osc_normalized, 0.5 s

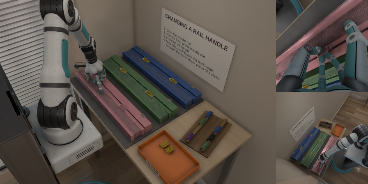R 389 384 17, 8 0 -100, 100 1 8, 10, tips 0 -13 146, 91 -30 144, 9 10 146, -7 10 146, -90 -29 145. Base. Camera -37 -654 942, 41 60 -68, 81 -58 -3

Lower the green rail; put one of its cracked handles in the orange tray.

[0.047, -0.001, 0.165, 0.000, 0.000, 0.000, 0.60, 0.000, -0.065, -0.002, 0.097, -0.035, -0.066, 0.033, 0.063, 0.002, -0.038, 0.053, 0.003, -0.101, -0.035, -0.067, 0.000, 0.000, 0.000]
